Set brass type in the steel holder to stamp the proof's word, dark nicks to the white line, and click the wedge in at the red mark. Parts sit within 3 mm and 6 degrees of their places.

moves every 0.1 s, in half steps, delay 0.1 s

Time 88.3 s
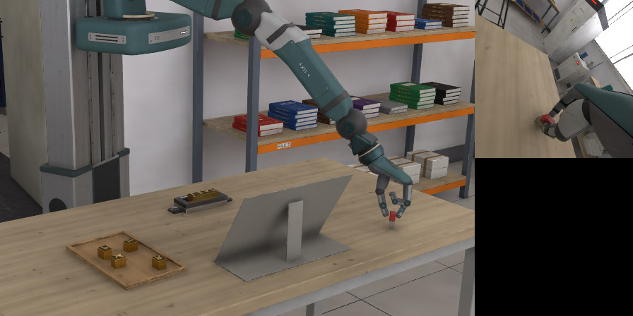C517 R599662675497599486598500482005t515532625i516561626m506544575e510550708

Rt500502499i501496499
Rt500505498i500494498m500500497
R499502501499498499500
R499502501493490502500t501507498i501493498m500500497
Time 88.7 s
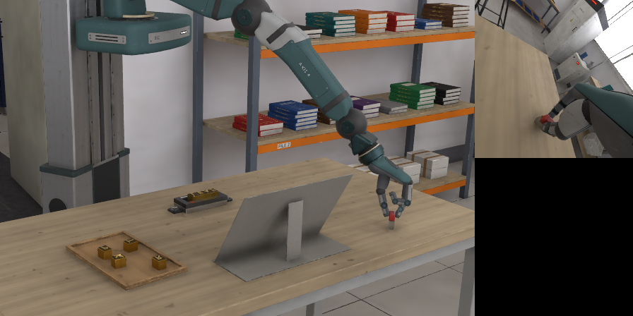C517 R599662675497599486598500482003t515533625i516558626m506544574e510550708

R500502503484480502500m500500497
R499504504476468502500
R499504507468460502500t500507499m500500497
R496506507462458499500
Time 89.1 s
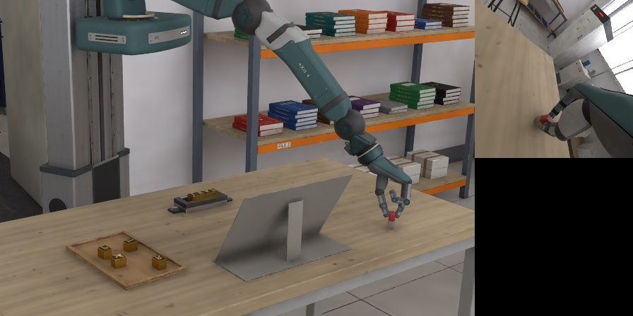C517 R599662675499597475600500495003t516533624i516558626m506544570e511550709

R494506506460458495500
R494506506457462492500
R494508506457466489500
R496508504463472489500
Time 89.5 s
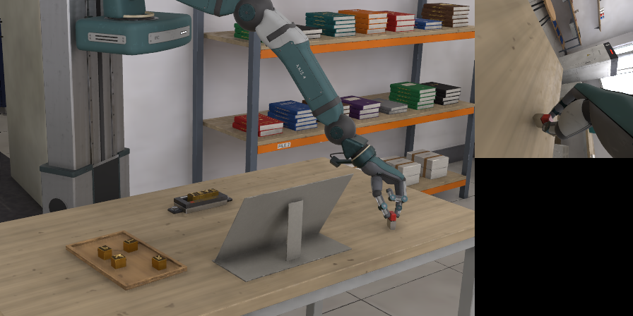C517 R598663675513586450597500525002t515534625i516558626m506544568e512548710

R494506503473480491500
R496504501481488493500
R497504500490494496500
hold
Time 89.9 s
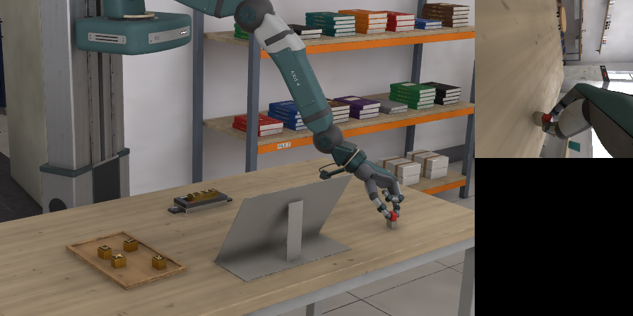C517 R598663675527572436592500540002t515534625i516558626m506544568e512549711

hold
R500500500500500500500t501505499i501495499m500500499
Rt500502500i500498500
Rt500499500i500501500m500500501
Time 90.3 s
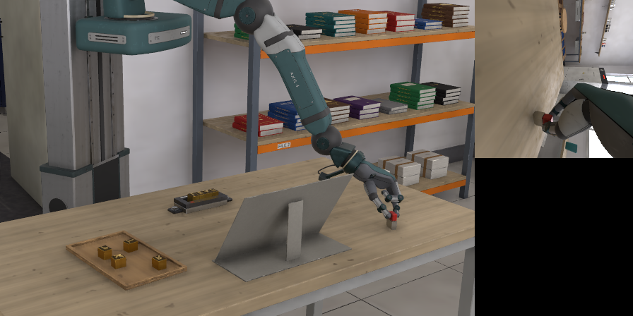C517 R598663676529571435591500540003t515534625i516559626m506544568e512550711

R499496499t500497500i500503500m500500501
R499486499506504497500t500495499i499505499
R501476499514512494500t500488499i499513499m500500502
R501474499534526488500t500492499i499510499
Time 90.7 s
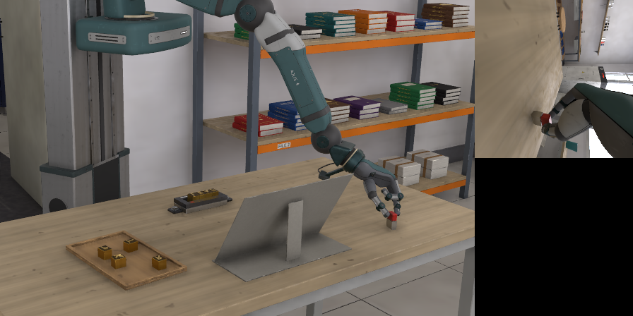C517 R598661676528572437592498538008t515530625i516562626m506544569e512548711

R500478497551540482500i500506500m500500502
R501480496560548478500m500500502
R499486496565552476500t500501500m500500502
R497488494566554475500m500500502
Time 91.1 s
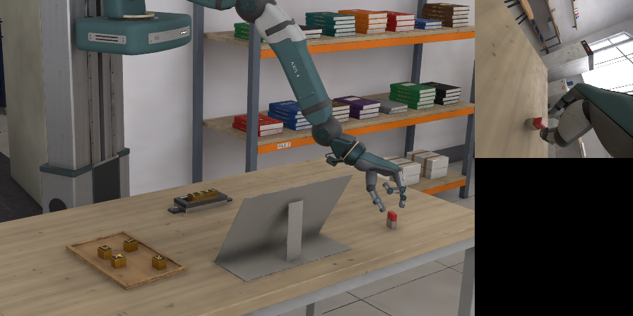C517 R598658676523588459597477506019t515523624i515571626m506544571e512543709

R496492496567554473500m500500502
R496494496566552472500
R493496496565552473500
R493500496565552473500m500500501
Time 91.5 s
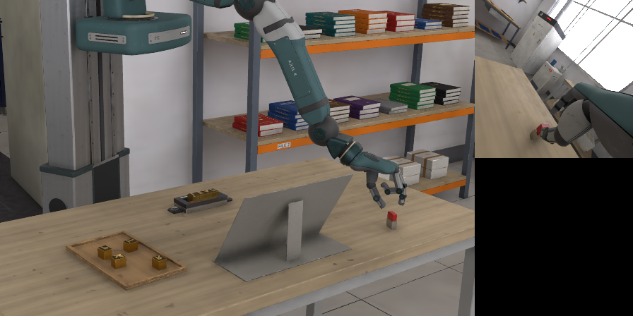C517 R597656676532595494584469456018t515524624i515570626m506544574e512541707

R493502496566552472500
R491504497565552471500
R490504499562548473500
R493506499548538479500
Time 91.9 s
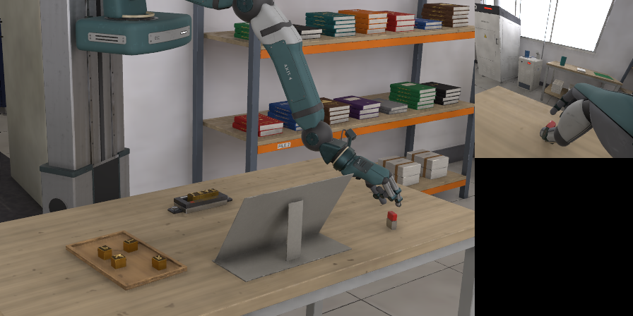C517 R597656677553582521555486418018t515524624i515570626m507544574e511542705

R496506499534526485500
R497504500518514493500
hold
hold
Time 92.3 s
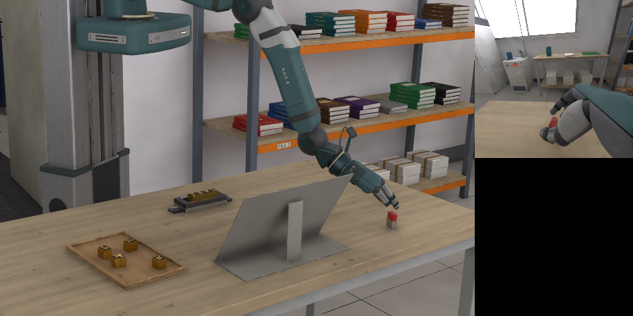C517 R596657677564572528540500408018t515524624i515570626m507544574e510544705

R504506490497498503500
R508510480496498507500
R507516481496498507500
R504518487
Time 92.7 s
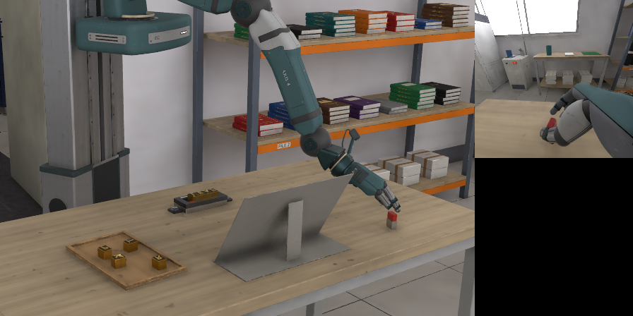C517 R597658675561574527541500409018t515524624i515570626m507544574e510545704

R500522494499500501500
R500520497
R499514499
hold
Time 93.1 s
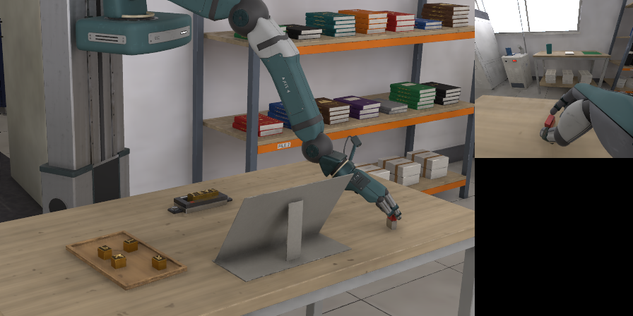C517 R598663674560575527541500409018t515524624i515570626m507544574e509550704

hold
hold
Rt500504500i500494499
hold
Rt500504500i500494500
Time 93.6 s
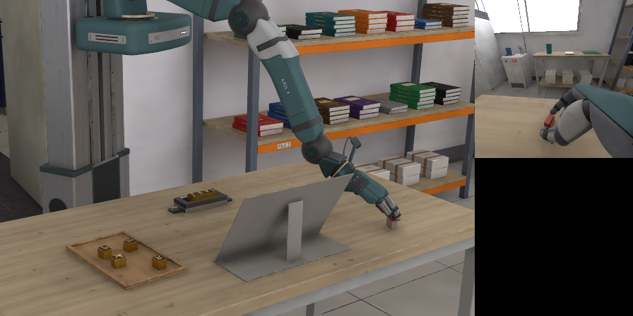C517 R597663674561575527541500409014t515527624i515567625m507544574e509551704

Rt500504500i500496500
Rt500501500i500499500
Rt500503499i500497499m500500498
R500500500497496506500m500500497
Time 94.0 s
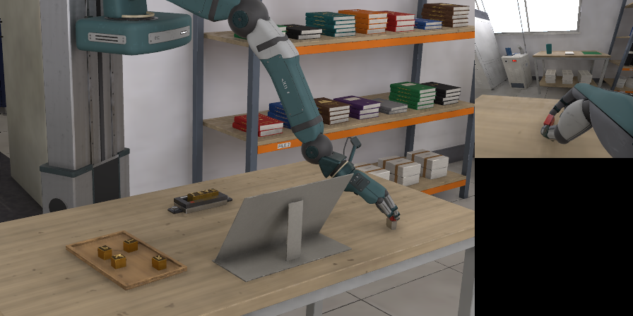C517 R597663674561575527541500409012t515527624i515566626m507544574e509551704

R501500499492488517500t500505499i500494499
R504500499485480527500i501495499m500500497
R504500499479470536500m500500497
R504500499475462540500m500500497
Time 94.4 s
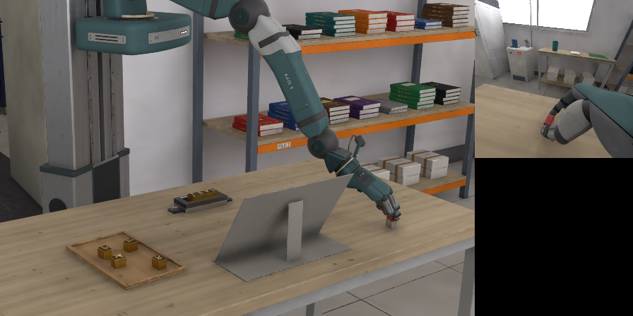C517 R597663674547584527551499414011t516528624i515564625m507544571e509549704

R501500499472458537500m500500497
R501498499471454533500
R501498499469452529500
R501500499471452525500
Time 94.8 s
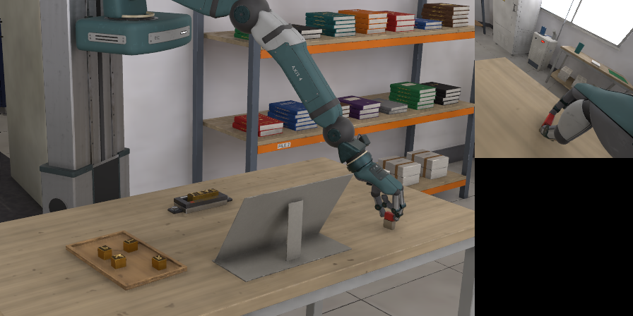C517 R597663673516597517575500434011t515528624i516564625m507544567e509548705

R501500499469452520500
R501502499471456516500
R500502500476464510500
R500502500485476507500
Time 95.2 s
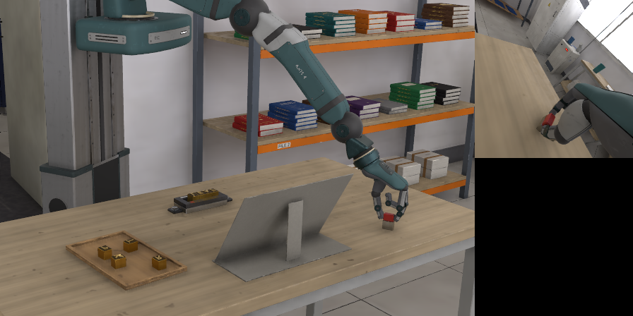C517 R596663672500600498593500462011t515528624i516564625m507544567e509550705

R500500500490486504500
R500500500496492501500
R500500500497496500500
R499492501497496500500
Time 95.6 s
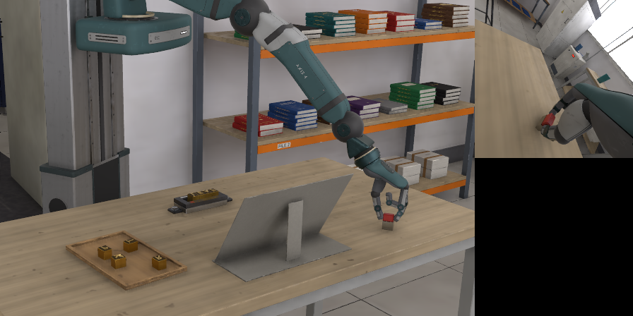C517 R596663672497600492596500471011t515528624i516564625m507544567e509550706

R494474503
R473460505500502500500
R435454512503506500500
R401460521503508500500
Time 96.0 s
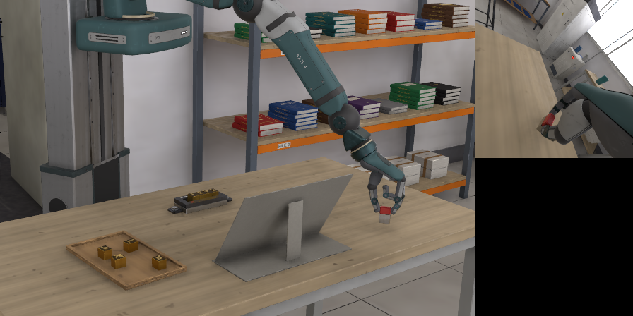C517 R592658672498600491596500472011t515528624i516564625m507544567e511542705

R382466527503508500500
R373476528503510500500
R370482528504512501500
R369486526504512501500
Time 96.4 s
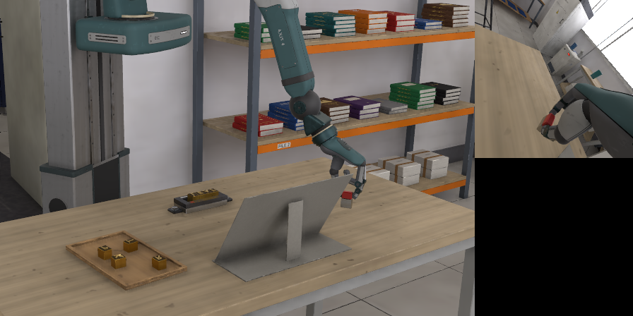C517 R568651678499600493594499466011t515528624i516564625m507544567e510519703

R369488526504512501500
R368490528504514499500
R368492528504514499500
R366496526504516501500
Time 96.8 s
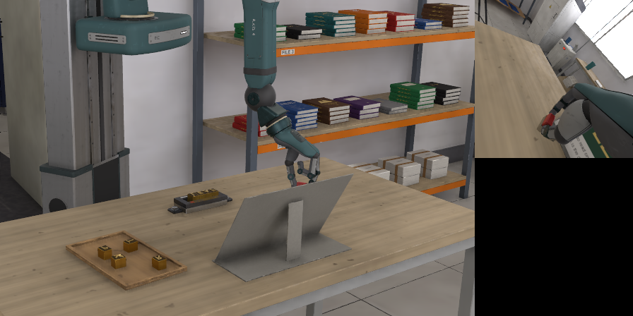C517 R540648684499600496590499457011t515528624i516564625m507544567e506509700

R369498526504516501500
R369500526503518500500
R368500528504520499500
R368502528504522499500
